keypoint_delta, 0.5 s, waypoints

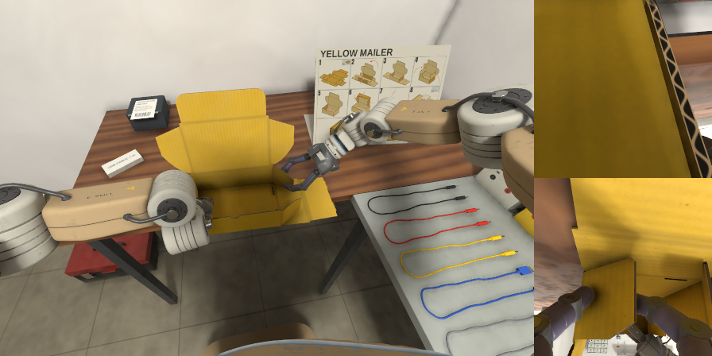R 54 510 411, -74 64 -21, 27 0 -96, 27, tips 0 -35 150, 0 8 142. L -197 524 362, -24 65 72, -97 -10 -23, 2, tips 0 12 144, 0 -7 142. Base. Camera 1411, 0 76 64, 100 0 0

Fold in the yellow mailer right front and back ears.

R500501500482499561517499437t500481496i500545505 L500500500504500501496500499t500474485i500533478 B500500500
